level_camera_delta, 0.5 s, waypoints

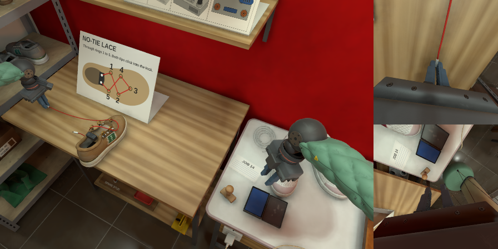R 241 732 370, -26 96 -5, 21 0 -98, 24. L -666 903 831, 2 100 -1, -42 0 -91, 6. Base. Camera 928, -1 79 62, 100 1 0

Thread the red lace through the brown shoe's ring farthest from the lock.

R500500500 L508514496499502500516 B500500500
